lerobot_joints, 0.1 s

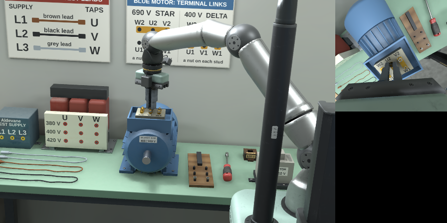R joints -49 41 3 65 -2 74 -101, 441 489 242, 0 0 -100, -47 -88 0, 9. Torso joints 514. Camera -1182 352 800, 94 5 -34, 6 -100 4
{"j1.pos": -49.0, "j2.pos": 40.7, "j3.pos": 2.7, "j4.pos": 65.2, "j5.pos": -1.6, "j6.pos": 74.3, "j7.pos": -100.5, "grip.pos": 8, "t1.pos": 513.6}

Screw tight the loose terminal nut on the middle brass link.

{"j1.pos": -52.4, "j2.pos": 40.6, "j3.pos": -3.3, "j4.pos": 65.4, "j5.pos": 2.5, "j6.pos": 74.0, "j7.pos": -73.9, "grip.pos": 0, "t1.pos": 514.0}
